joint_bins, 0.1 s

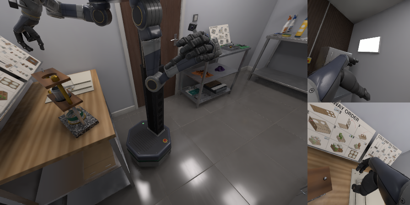R joints 47 101 -74 109 68 -107 94, 475 -224 1259, 0 0 -100, 78 -62 0, 43, tips 14 18 125, 24 75 125, 7 76 125, -10 40 66, -21 39 60. L joints 88 11 20 113 101 -93 -10, 240 477 1281, 92 -28 -26, -38 -63 -67, 96, tips 15 12 123, 21 -106 124, 4 -106 125, -13 -107 122, -28 -104 102. Torso joints 745. Base. Camera 497 667 1385, -53 -58 -62, -71 70 -5

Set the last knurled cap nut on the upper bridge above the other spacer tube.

146 126 124 131 126 144 113 113 128 128 128 128 128 128 128 128 128 128 128 128 128 128 128 128 128 128 128 128 128 128 255 128 128 128 128 128 128 128 128 128 128 128 128 128 128 128 128 128 128 128
